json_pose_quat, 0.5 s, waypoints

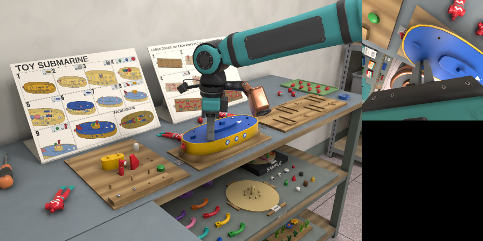R 643 -9 69, 0 0 -100, 42 -91 0, 7. Base. Camera 255 755 460, 50 -78 -38, -84 -54 -1
{"arm": {"position": [0.643, -0.009, 0.069], "rotation": [0.002, 0.977, 0.215, 0.000], "gripper": 0.007}, "base": [0.000, 0.000, 0.000]}

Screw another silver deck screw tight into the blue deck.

{"arm": {"rotation": [0.002, 0.997, 0.077, -0.001], "gripper": 0.000}}
